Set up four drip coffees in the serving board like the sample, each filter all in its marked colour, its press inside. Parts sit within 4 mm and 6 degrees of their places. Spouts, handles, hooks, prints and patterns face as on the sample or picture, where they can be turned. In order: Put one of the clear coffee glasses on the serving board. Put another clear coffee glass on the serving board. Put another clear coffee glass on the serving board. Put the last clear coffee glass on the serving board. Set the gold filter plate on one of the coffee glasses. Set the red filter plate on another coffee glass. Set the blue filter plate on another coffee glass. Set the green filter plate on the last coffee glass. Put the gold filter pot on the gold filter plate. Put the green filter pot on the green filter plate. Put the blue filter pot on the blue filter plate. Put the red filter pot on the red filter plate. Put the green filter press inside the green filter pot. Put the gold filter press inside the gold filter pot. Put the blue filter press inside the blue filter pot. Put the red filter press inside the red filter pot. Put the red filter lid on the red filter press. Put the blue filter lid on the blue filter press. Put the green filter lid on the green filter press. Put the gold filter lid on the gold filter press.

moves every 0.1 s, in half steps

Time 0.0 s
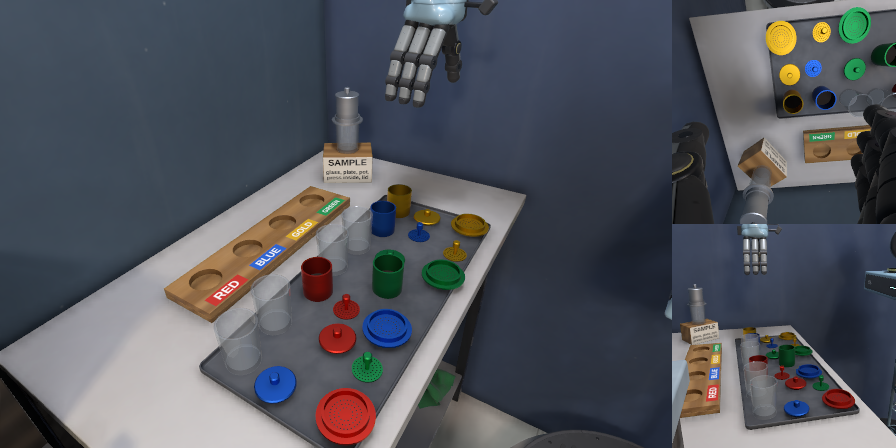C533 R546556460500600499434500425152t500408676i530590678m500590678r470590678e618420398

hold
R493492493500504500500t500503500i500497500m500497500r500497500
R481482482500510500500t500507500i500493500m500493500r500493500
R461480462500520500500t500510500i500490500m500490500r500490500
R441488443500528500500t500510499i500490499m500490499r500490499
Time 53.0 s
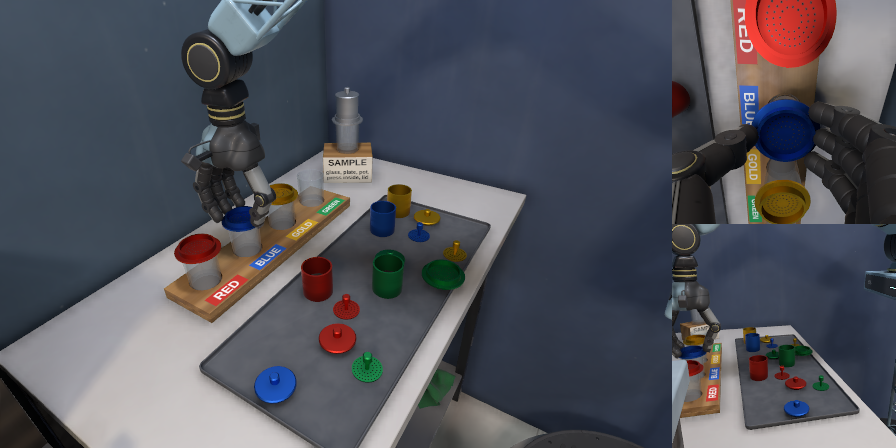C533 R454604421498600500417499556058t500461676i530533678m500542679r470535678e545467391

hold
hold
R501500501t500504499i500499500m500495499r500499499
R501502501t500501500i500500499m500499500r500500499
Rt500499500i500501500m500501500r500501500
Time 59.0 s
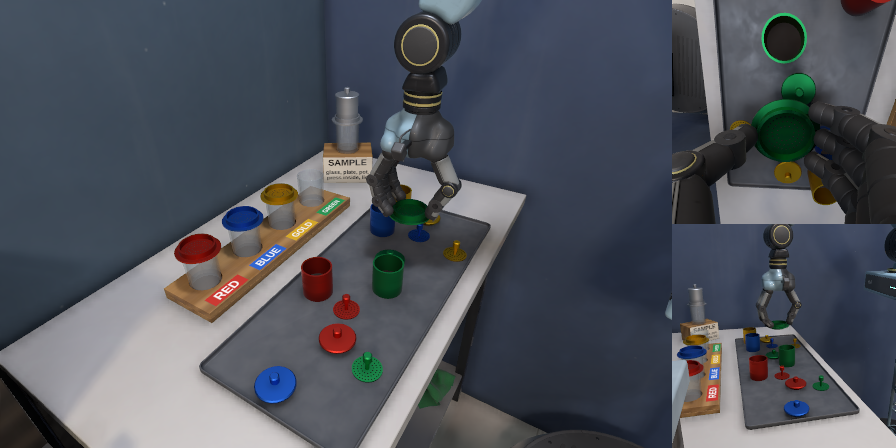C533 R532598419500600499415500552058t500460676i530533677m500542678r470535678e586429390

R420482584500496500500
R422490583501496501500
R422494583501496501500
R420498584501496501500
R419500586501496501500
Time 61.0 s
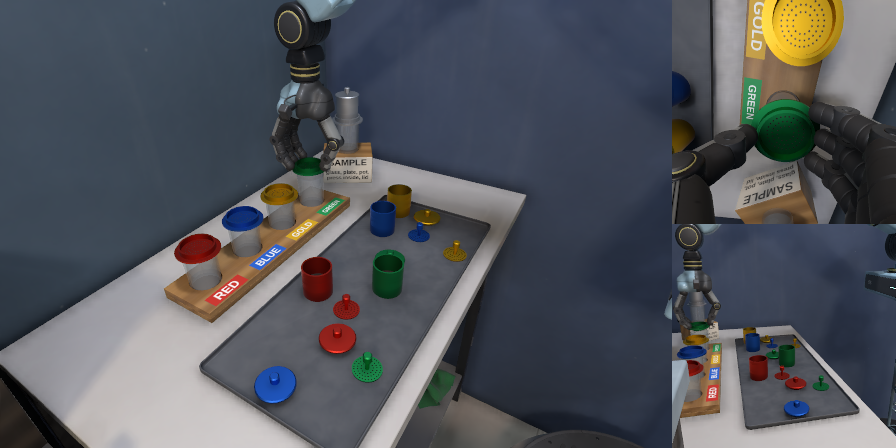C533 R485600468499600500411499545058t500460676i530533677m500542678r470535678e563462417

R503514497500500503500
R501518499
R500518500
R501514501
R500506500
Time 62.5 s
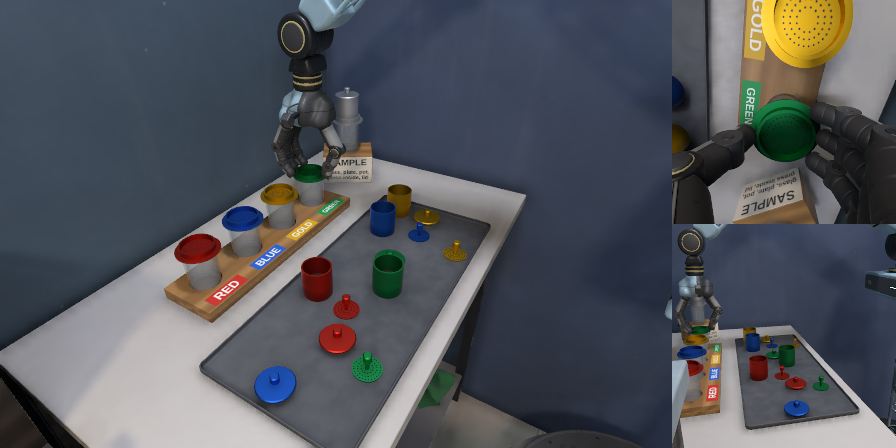C533 R485604468498600500411498545063t500458676i530535678m500545678r470537678e563463418

R513464498500496500500t500490500i500512500m500509500r500511500
R541452495500492500500t500488500i500514500m500510499r500513500
R571456491500490500500t500492500m500506499
R596470488500488500500t500496500m500501500
R606482486499486499500t500499500
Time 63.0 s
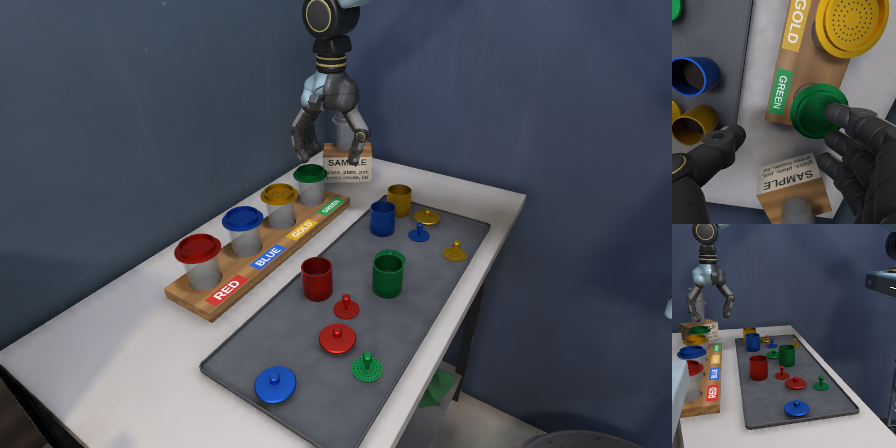C533 R500594466497600500407498537083t500447676i530550678m500554678r470550678e573452416

R613496485500486497500m500497500
R613504485500486497500
R612514483500486497500m500498500
R607522485499486499500
R593540488497488497500
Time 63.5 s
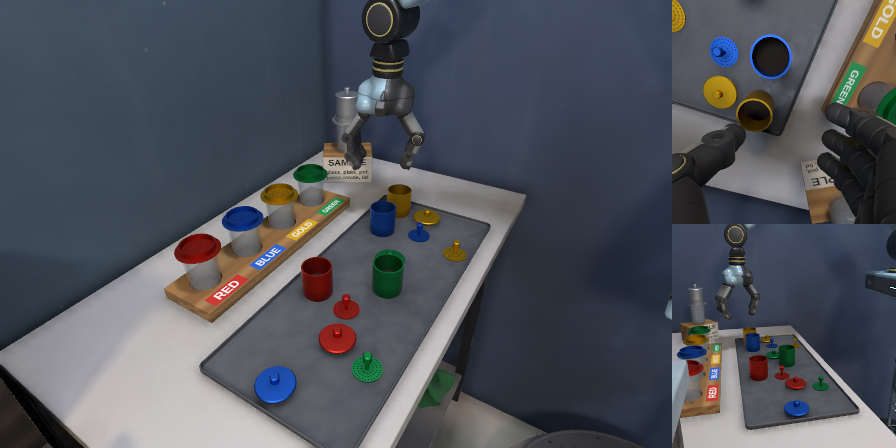C533 R527597462498600500403498526080t500447676i530550678m500551678r470550678e587441415

R575552489500488497500
R547556492500490497500
R523548497
R508528500499498499500
hold
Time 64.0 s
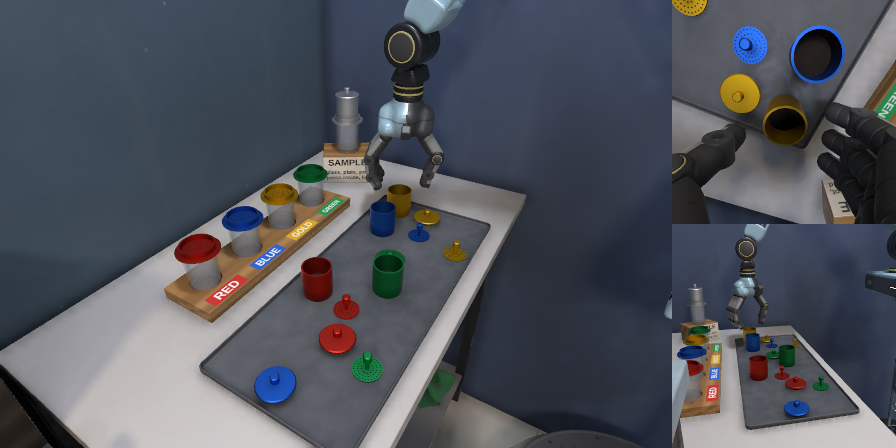C533 R536608461499600500402500520080t500447676i530550678m500551678r470550678e588444420

hold
hold
hold
R497526500t500504500i500496500m500496500r500496500
R497552500t500507500i500493500m500493500r500493500
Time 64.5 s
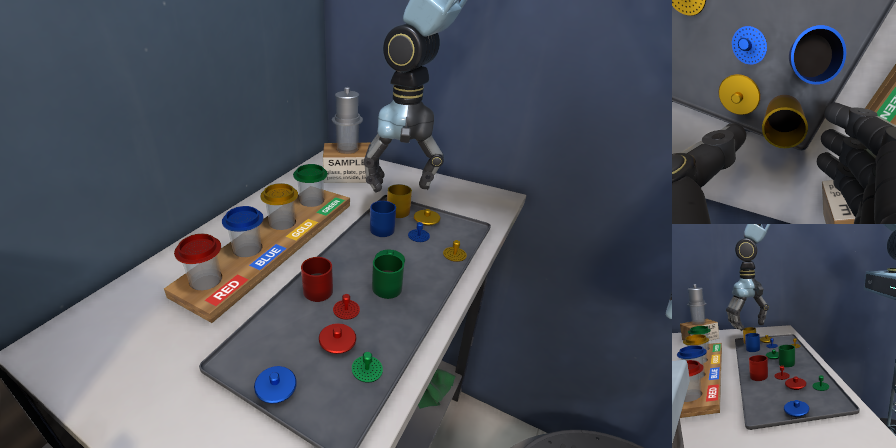C533 R536611461500600499402500520077t500449676i530548678m500549678r470549678e588445421

R497560500t500510500i500490500m500490500r500490500
R499542501t500511500i500489500m500489500r500489500
R500518500t500512500i500489500m500489500r500489500
Rt500502500i500499500m500499500r500499500
R500500500t500507499i500497500m500497500r500497500
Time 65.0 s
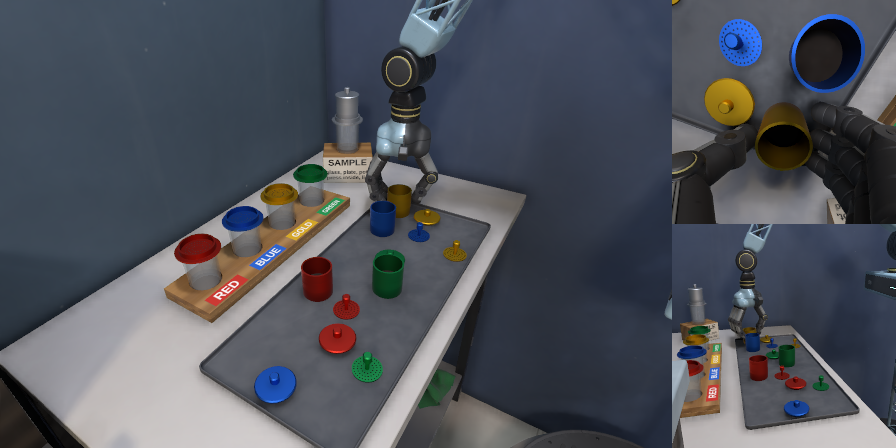C533 R535618461500600499402500520054t500460676i530537678m500538678r470537678e583450424

Rt500511498i500495499m500494499r500494499
Rt500514497i500492499m500491499r500492499
R500496500
R500478500500498500500t500511498i500495500m500488498r500495500
R497456500500496500500t500509499m500488498
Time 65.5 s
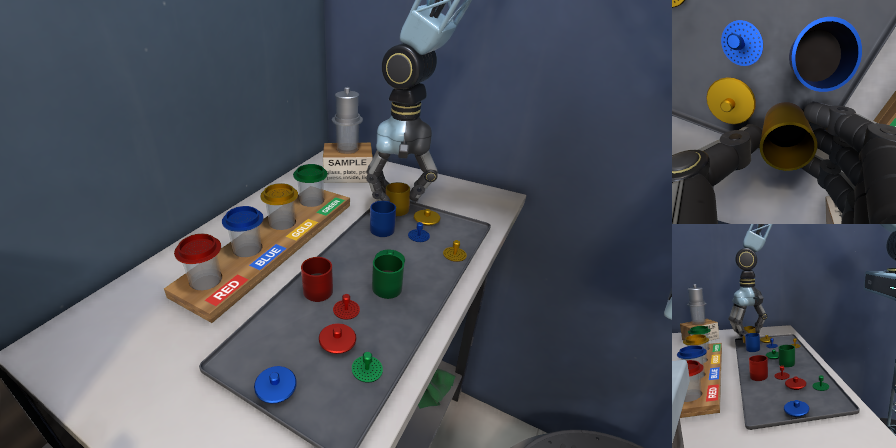C533 R535616461500600499402500519049t500467675i530528677m500539679r470528677e584449424

R487426496500494500500t500506499m500489498r500499500
R473408493500492500500t500504499i500501500m500490498r500501500
R450402488500490500500t500502499i500503500m500491498r500502500
R432408484500490500500t500501500i500503501m500492499r500503501
R412424478500490500500t500501500i500503501m500493499
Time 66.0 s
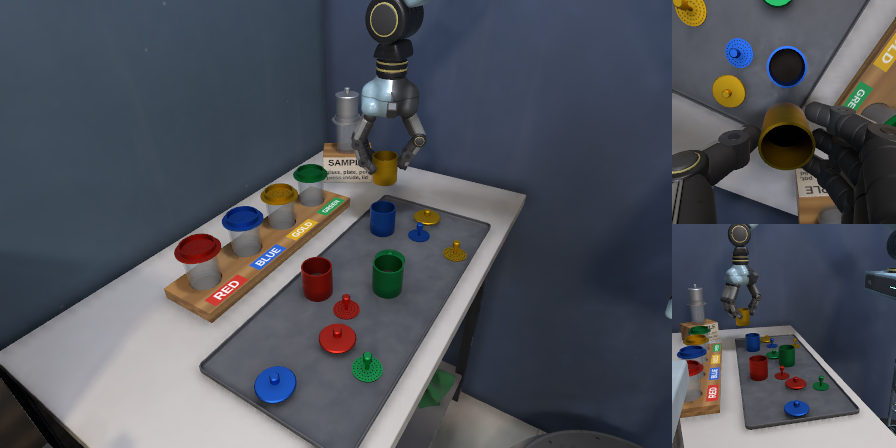C533 R524594458499600500401499512050t500464676i530530678m500538679r470530678e589440415

R399440477500490500500r500502500
R391456474500490500500
R387468473500490500500
R385478471500490500500t500504499m500493499
R384486473500490500500i500499500
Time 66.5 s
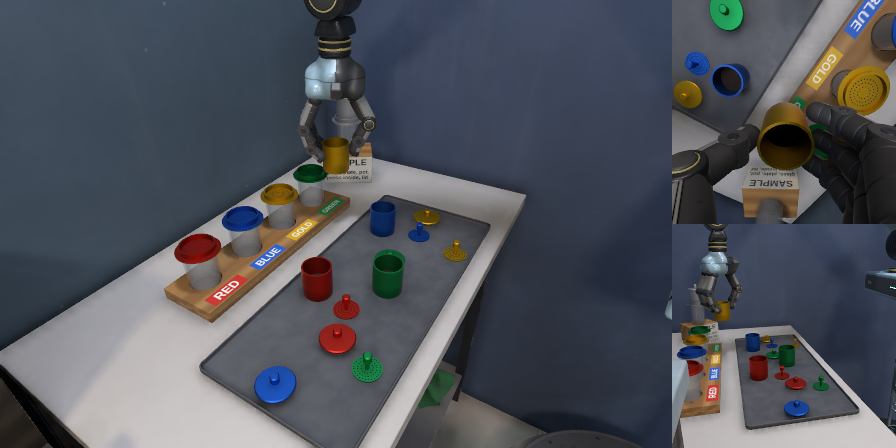C533 R497585452500600500400500503050t500464676i530531678m500537679r470531678e579443410

R382492474500490500500t500505499r500499500
R384498473500490500500
R397508474500490503500
R413518477500492503500t500504499
R446524486501494501500
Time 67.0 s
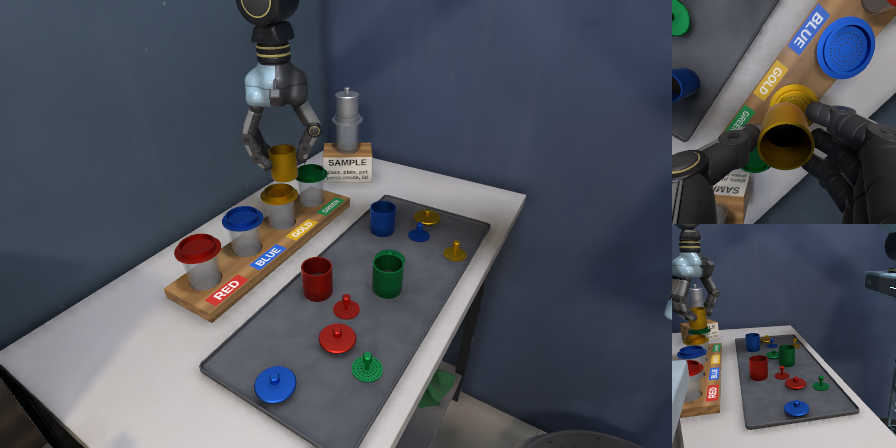C533 R471586445500600499400500495050t500464676i530530678m500537679r470530678e564455410

R470526493501496501500i500501500m500494499r500501500
R490518499
Rt500503499
Rm500493499
hold
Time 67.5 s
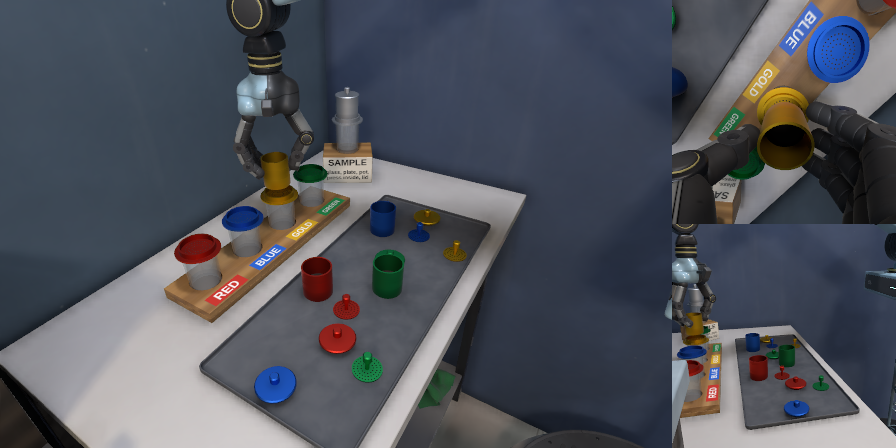C533 R469589445500600500400500494050t500463676i530531678m500537679r470531678e561459410

Rt500505499i500499499m500492498r500499500
R503504500499500501500t500506499
R503510500i500499500
R503516500497500503500t500507499r500499500
R503524500t500506499
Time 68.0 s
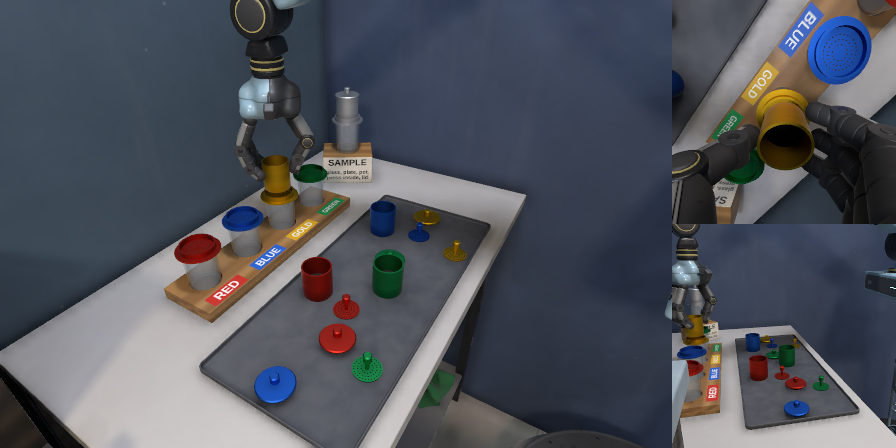C533 R469591445499600499400499494050t500464676i530530677m500537678r470530678e561459411

R503524500m500493499
R501522501t500505499
R500512500t500504499m500493499r500501500
R501506501i500501500
Rt500503499m500493499
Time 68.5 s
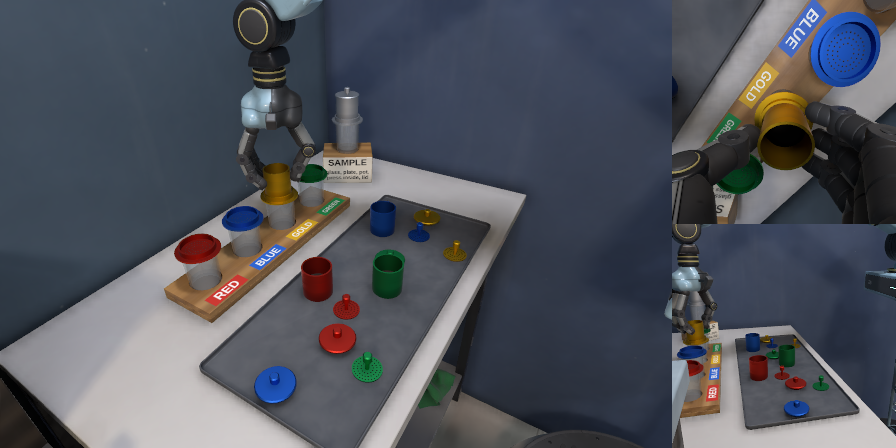C533 R469596445498600498400498494050t500464676i530530678m500537679r470530678e560461412

hold
Rm500492499
Rm500494499
R500500500t500501500m500498500
R500502500t500500501m500501500
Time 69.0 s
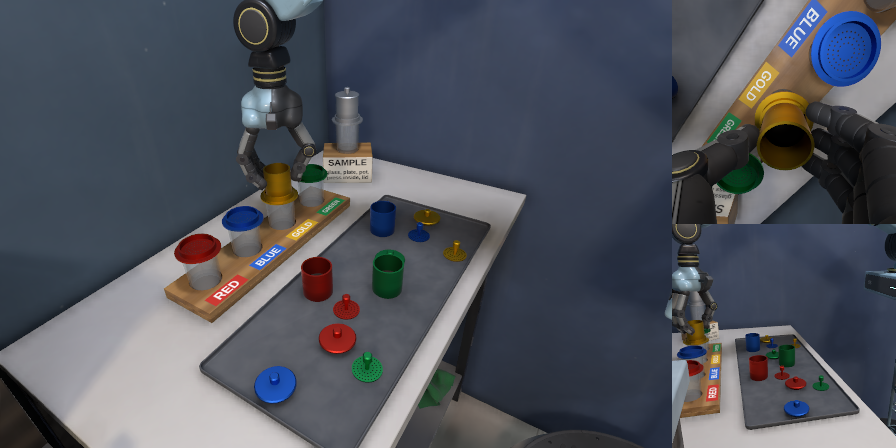C533 R469596445498600498400498494051t500463676i530531678m500537679r470531678e560461412

Rt500499500i500501500m500501500r500501500
Ri500502500m500501500r500502500
Rt500499500m500501500r500502500
R500496500t500497500i500504500m500504500r500504500
R500480500t500493500i500509500m500506500r500509500
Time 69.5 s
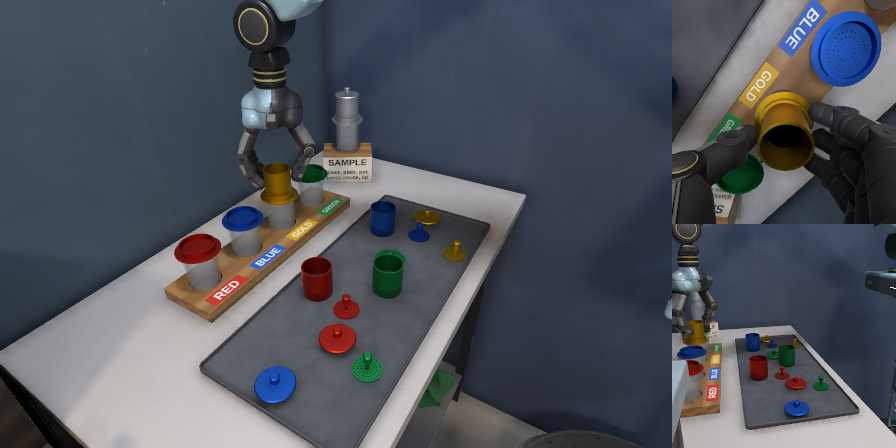C533 R469595445498600498400498494056t500461676i530534678m500541679r470534678e560461412

R503458497t500490500i500512500m500509499r500512500
R515436487t500489500i500513500m500510499r500513500
R531426471t500490500i500511500m500509499r500511500
R552438450501500499500m500504500
R569456433m500501500
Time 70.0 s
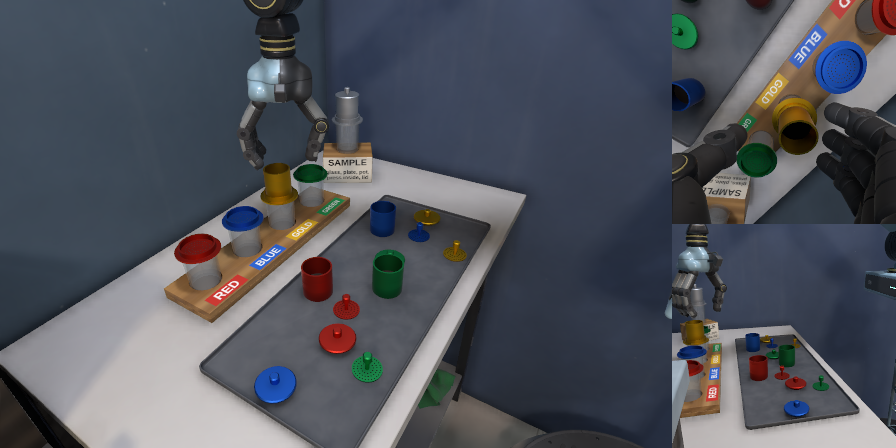C533 R477581438498600499400498494080t500448676i530550678m500552678r470550678e567450407

R578478423m500499500
R583488421
R584500420e551448466
R583506421
R583512421
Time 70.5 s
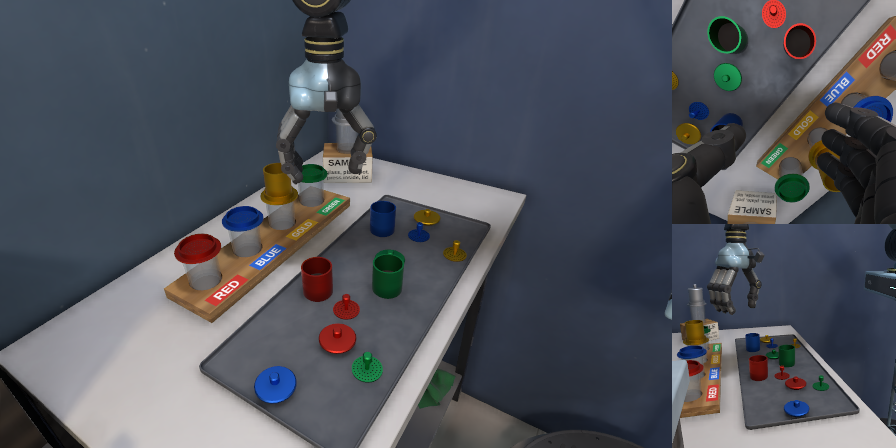C533 R497580419498600500400498494080t500447676i530550678m500551678r470550678e581435396

R581520423
R578530423
R577542427
R570556434
R562572443500500497500
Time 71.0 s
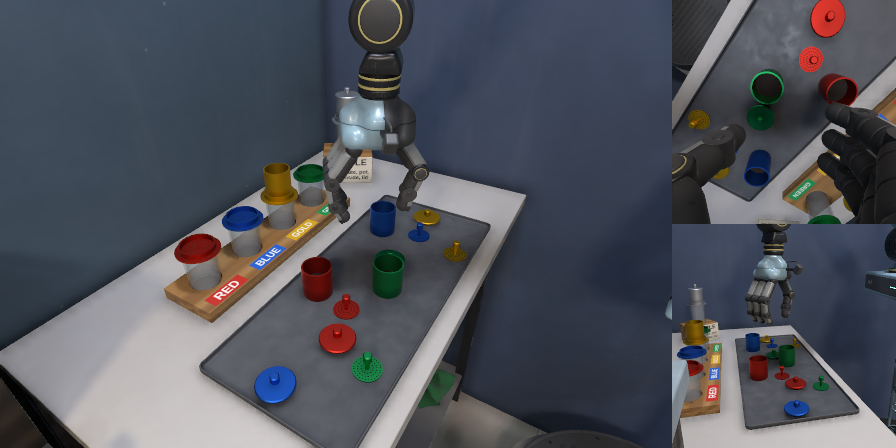C533 R515588402498600500400498494080t500447676i530550678m500551678r470550678e586428388

R543582456
R529584470
R515572484
R507554493
R503530497
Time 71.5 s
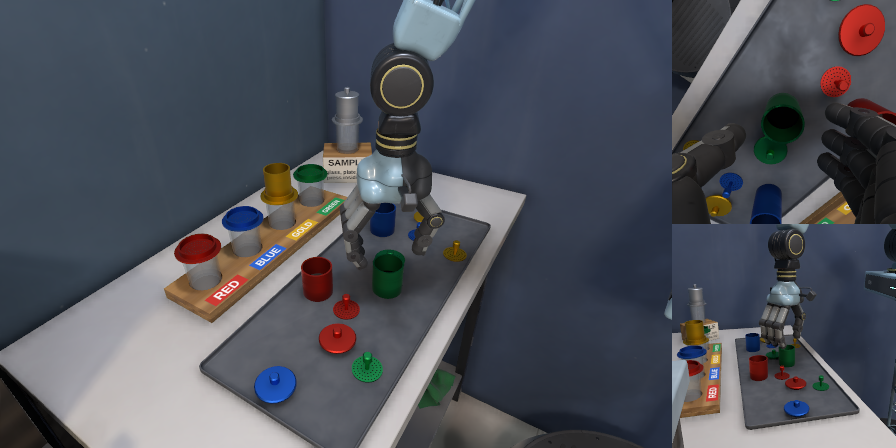C533 R522607395500600500400500494080t500447676i530550678m500551678r470550678e576435388

hold
hold
hold
hold
R501526501t500503500i500496500m500496500r500496500
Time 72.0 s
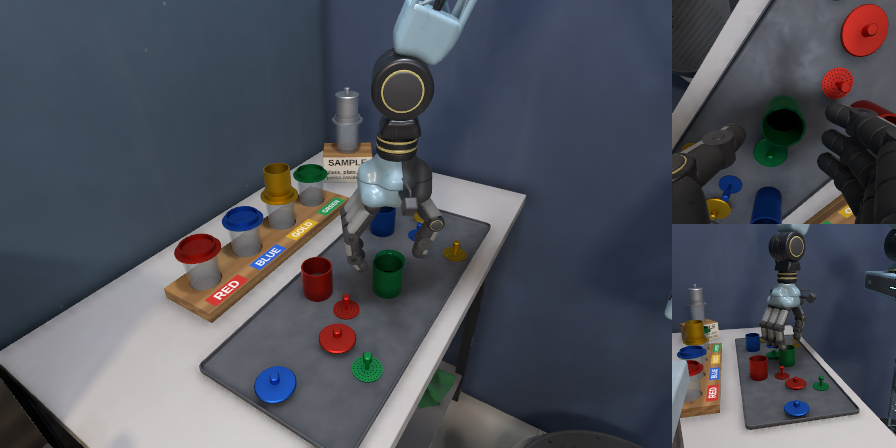C533 R522608395499600500400499494080t500447676i530550678m500551678r470550678e575435388

R501550501t500507500i500493500m500493500r500493500
R501558501t500510500i500490500m500490500r500490500
R499542501t500512500i500489500m500489500r500489500
R500520500t500512500i500489500m500489500r500489500
Rt500502499i500499500m500499500r500499500
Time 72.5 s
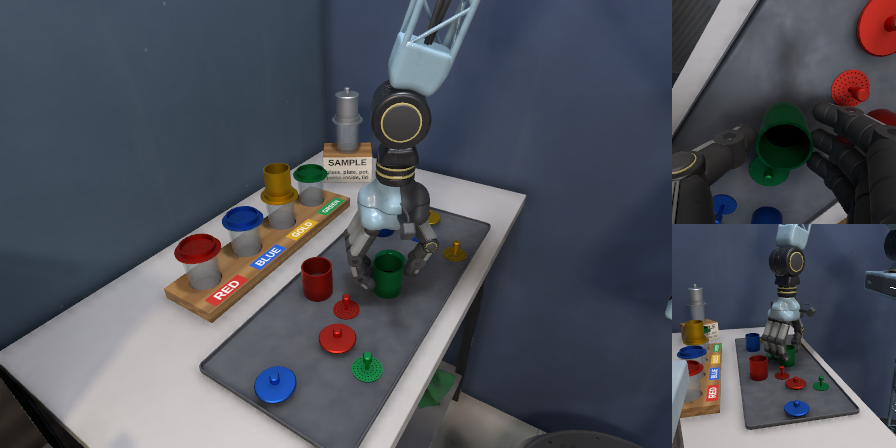C533 R522618395500600499400500494053t500461676i530536678m500537678r470536678e567442390

R500500500t500507499i500497500m500497500r500497500
Rt500511497i500494499m500494499r500494499
Rt500514497i500492499m500492499r500492499
R499496501m500492498
R499478501t500511498i500495499m500488498r500495499
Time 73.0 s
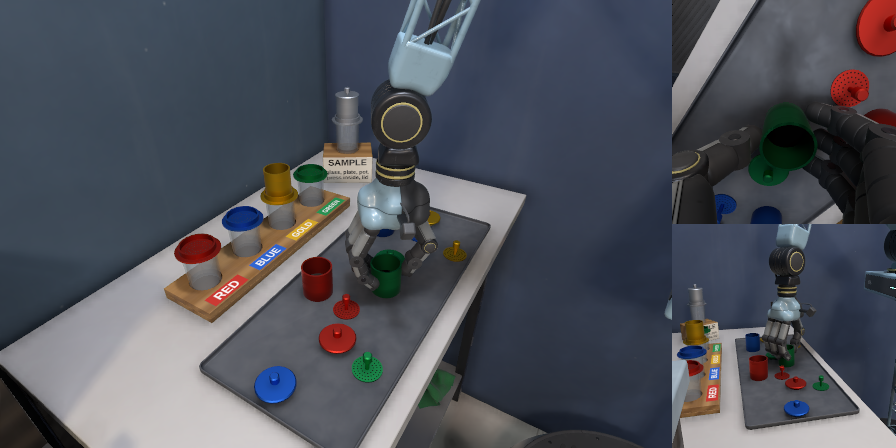C533 R522618395499600500400499494049t500467675i530530677m500539678r470530677e567442390

R499454504t500509499r500497500
R496424513t500507499i500498500m500488498
R488406527t500505499i500500501m500489498r500501500
R476404550t500503500i500502501m500490499r500502501
R465412567t500502500i500503501m500491499r500503501
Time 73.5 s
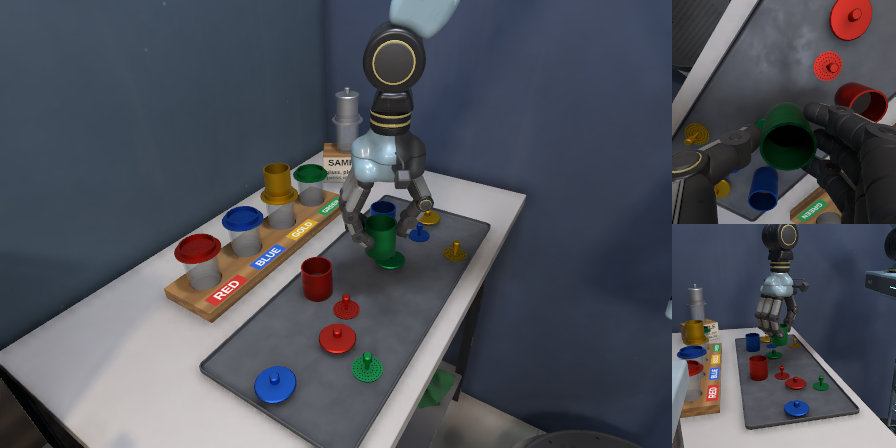C533 R519598402499600500400499494050t500466676i530528677m500539679r470529677e580432390

R458426585t500501500m500492499
R451440595t500501499i500503500m500493499r500502500
R449456604m500494499r500502500
R447470605
R446478607t500504499i500499500m500493499r500500501
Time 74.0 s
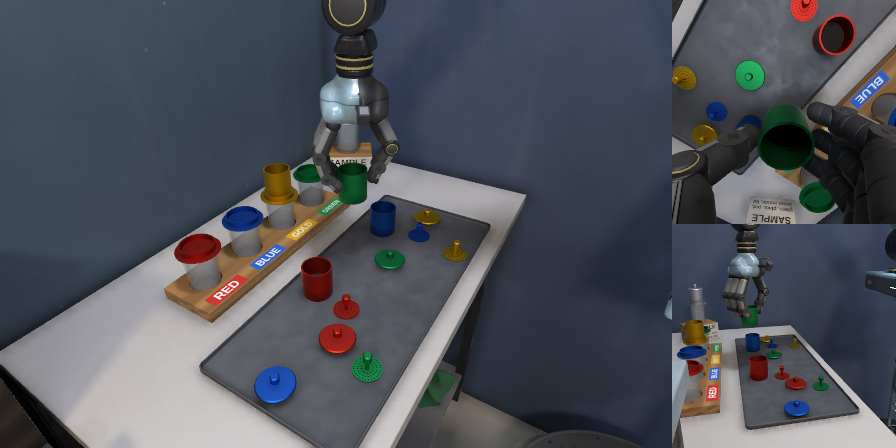C533 R506586426500600499400500494050t500464676i530531678m500538679r470531678e584434399

R444484608t500507499i500498500m500491499r500498500
R445490611t500508499
R446496609t500507499
R446498609t500506499m500492498
R446502607t500504499m500492498
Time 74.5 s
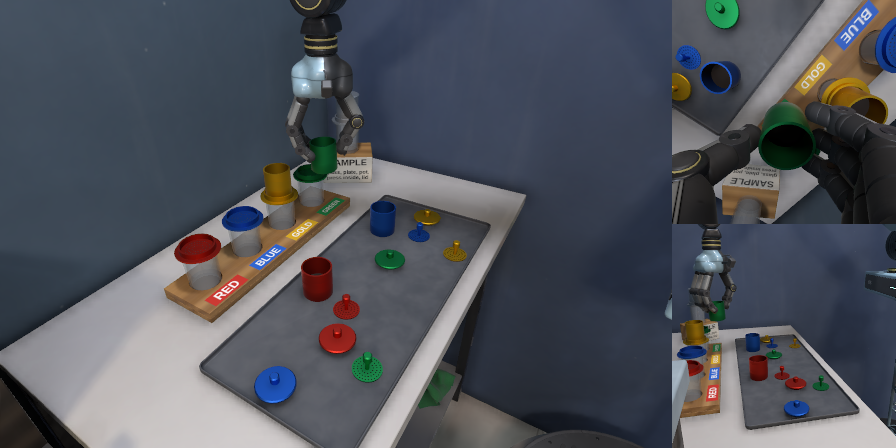C533 R492584453500600499400500494049t500465676i530530677m500538679r470530678e578445412

R450510597t500502499i500501500m500493498r500501500
R460518581t500502500m500493499
R474524553t500502500
R485526527t500504499m500493499
R494518509t500505499
